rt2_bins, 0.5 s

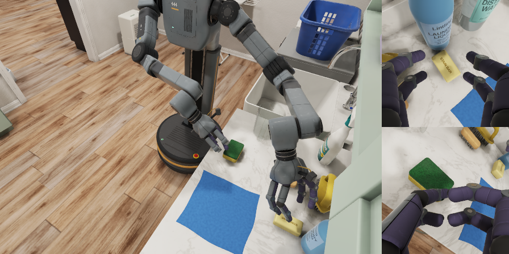R 536 469 62, -11 75 -65, 71 51 47, 0, tips 0 1 176, 22 13 130, -22 13 130, -22 -13 130. L 680 772 106, 34 50 -80, 83 -56 0, 74, tips 22 47 176, 22 -46 175, -22 -46 175, -22 46 175. Camera 1113 614 785, -60 -33 -73, -51 86 3

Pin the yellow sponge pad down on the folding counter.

0 130 128 131 133 137 141 255 128 128 128 128 128 128 128 128 128 128 128 128 136 139 109 129 127 205 127 128 128 128 128 128 128 128 128 128 128 128 128
